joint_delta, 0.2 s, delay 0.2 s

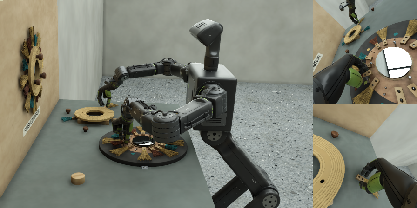R joints 69 72 -75 100 48 -72 71, 512 -451 871, 0 0 -100, 80 -60 0, 20, tips 15 29 124, 24 64 126, 6 64 125, -10 40 66, -21 40 59. L joints 83 52 -90 124 79 -51 6, 388 83 886, 0 0 -100, -38 92 0, 11, tips 15 -34 124, 23 -60 125, 6 -60 125, -10 -43 56, -22 -41 51. Torso joints 365. Base. Camera 382 1677 1580, -7 -95 -31, -100 6 6

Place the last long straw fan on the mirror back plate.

R496493498493490500507501t500501500i500499500m500499500l500500500 L497499500496506504496489t502483494i499508497m500508496r500500500l501500500
